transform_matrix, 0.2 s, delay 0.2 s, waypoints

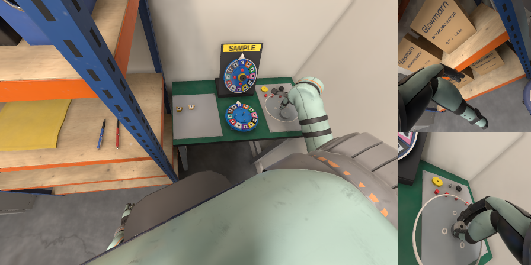R 294 -554 396, 0 -1 -100, 43 -90 1, 13, tips 13 26 104, 20 51 105, 5 53 105. L 177 243 81, 0 0 -100, -100 0 0, 81, tips 13 10 103, 18 -89 104, 3 -90 105. Base. Camera 100 -30 903, 39 -22 -89, -42 -91 4
right matrix: 0.902 0.433 0.005 0.294 0.433 -0.902 -0.006 -0.554 0.002 0.007 -1.000 0.396; gripper: 0.013; thumb: 0.013 0.026 0.104; index: 0.020 0.051 0.105; middle: 0.005 0.053 0.105
left matrix: 0.000 -1.000 -0.004 0.177 -1.000 0.000 0.001 0.243 -0.001 0.004 -1.000 0.081; gripper: 0.081; thumb: 0.013 0.010 0.103; index: 0.018 -0.089 0.104; middle: 0.003 -0.090 0.105
base: 0.000 0.000 0.000

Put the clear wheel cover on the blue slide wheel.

right matrix: 0.901 0.433 0.002 0.318 0.433 -0.901 -0.002 -0.477 0.001 0.003 -1.000 0.396; gripper: 0.001; thumb: 0.015 0.042 0.099; index: 0.019 0.043 0.103; middle: 0.005 0.046 0.102
left matrix: 0.001 -1.000 -0.001 0.178 -1.000 -0.001 0.001 0.243 -0.001 0.001 -1.000 0.081; middle: 0.003 -0.089 0.105
base: 0.000 0.001 0.001
